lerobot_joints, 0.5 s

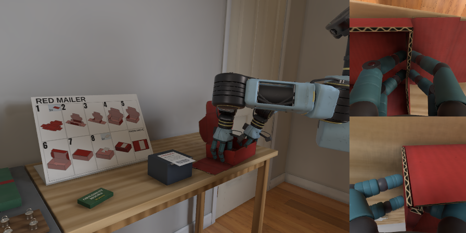R joints 85 42 -102 123 57 -72 -1, 439 -87 9, 36 9 -93, 1 100 10, 6, tips 19 -13 106, 19 10 105, -19 11 105, -19 -12 105. L joints 96 38 -108 108 85 -73 -22, 455 116 20, 9 0 -100, 6 100 1, 0, tips 18 7 131, 19 -8 130, -19 -8 131, -19 8 131. Torso joints 574. Base. Camera 11 989 361, 62 -77 -18, -78 -63 4
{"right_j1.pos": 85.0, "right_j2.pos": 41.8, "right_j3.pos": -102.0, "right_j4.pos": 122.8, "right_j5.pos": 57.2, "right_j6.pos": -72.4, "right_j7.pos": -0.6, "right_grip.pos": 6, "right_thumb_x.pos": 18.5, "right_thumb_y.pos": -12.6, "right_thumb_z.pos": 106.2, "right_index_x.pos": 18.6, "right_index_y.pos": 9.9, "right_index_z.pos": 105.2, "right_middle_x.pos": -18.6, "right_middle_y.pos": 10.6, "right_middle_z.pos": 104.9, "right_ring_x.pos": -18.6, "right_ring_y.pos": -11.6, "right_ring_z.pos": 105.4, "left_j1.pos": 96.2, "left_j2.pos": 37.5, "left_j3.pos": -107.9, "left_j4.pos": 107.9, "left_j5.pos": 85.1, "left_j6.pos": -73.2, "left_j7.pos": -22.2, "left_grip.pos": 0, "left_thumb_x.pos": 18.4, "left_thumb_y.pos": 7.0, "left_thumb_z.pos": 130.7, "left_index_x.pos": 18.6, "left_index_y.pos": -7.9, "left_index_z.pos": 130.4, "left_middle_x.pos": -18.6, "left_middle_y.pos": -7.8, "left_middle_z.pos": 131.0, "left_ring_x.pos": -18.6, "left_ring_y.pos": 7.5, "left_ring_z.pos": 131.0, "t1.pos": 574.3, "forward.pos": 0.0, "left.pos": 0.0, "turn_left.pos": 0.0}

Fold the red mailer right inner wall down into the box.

{"right_j1.pos": 84.9, "right_j2.pos": 41.7, "right_j3.pos": -102.0, "right_j4.pos": 122.7, "right_j5.pos": 57.2, "right_j6.pos": -72.4, "right_j7.pos": -0.6, "right_grip.pos": 0, "right_thumb_x.pos": 18.5, "right_thumb_y.pos": -7.1, "right_thumb_z.pos": 103.9, "right_index_x.pos": 18.6, "right_index_y.pos": 1.0, "right_index_z.pos": 100.8, "right_middle_x.pos": -18.6, "right_middle_y.pos": 2.0, "right_middle_z.pos": 100.7, "right_ring_x.pos": -18.6, "right_ring_y.pos": -1.9, "right_ring_z.pos": 100.0, "left_j1.pos": 96.1, "left_j2.pos": 37.5, "left_j3.pos": -108.0, "left_j4.pos": 107.7, "left_j5.pos": 85.1, "left_j6.pos": -73.1, "left_j7.pos": -22.4, "left_grip.pos": 72, "left_thumb_x.pos": 18.4, "left_thumb_y.pos": 53.7, "left_thumb_z.pos": 134.4, "left_index_x.pos": 18.6, "left_index_y.pos": -54.2, "left_index_z.pos": 134.2, "left_middle_x.pos": -18.6, "left_middle_y.pos": -52.4, "left_middle_z.pos": 134.0, "left_ring_x.pos": -18.6, "left_ring_y.pos": 55.1, "left_ring_z.pos": 133.5, "t1.pos": 574.0, "forward.pos": 0.0, "left.pos": 0.2, "turn_left.pos": 0.0}
